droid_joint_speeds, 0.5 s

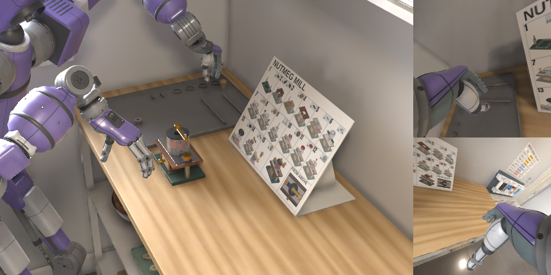R joints 96 51 -57 130 -121 100 -114, 457 -154 264, 0 0 -100, 100 0 0, 96, tips 15 -12 123, 21 106 124, 4 106 125, -13 107 122. L joints -6 119 6 111 70 -71 117, 431 478 181, -1 0 -100, -26 -97 0, 24, tips 15 -26 125, 25 -65 126, 7 -66 125, -10 -40 65. Torso joints 465. Base. Camera 1070 -1249 1120, -30 79 -54, 94 35 0

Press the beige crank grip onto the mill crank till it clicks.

[0.00, 0.00, 0.00, 0.00, 0.00, 0.00, 0.00, 0.00, 0.000, 0.000, 0.000, 0.000, 0.000, 0.000, 0.000, 0.000, 0.000, 0.000, 0.000, 0.000, 0.41, -0.39, -0.71, -0.53, -0.24, 0.59, -0.67, 0.61, 0.000, 0.000, 0.000, -0.001, -0.004, -0.001, 0.000, -0.005, 0.000, 0.000, 0.000, 0.000, 0.001, 0.000, 0.000, 0.000]
